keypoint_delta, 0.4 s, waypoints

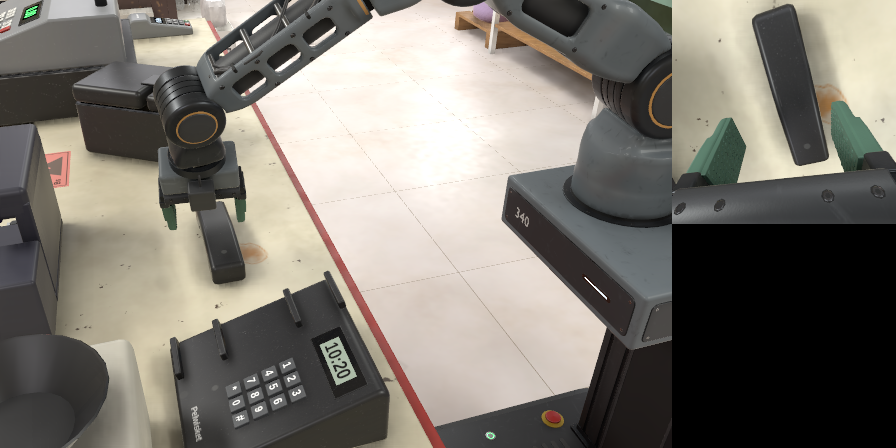R -178 468 763, -6 94 34, 98 -1 20, 80. Camera 1397, 0 54 84, 100 0 0

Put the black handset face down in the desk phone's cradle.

R515533528493500488488500508
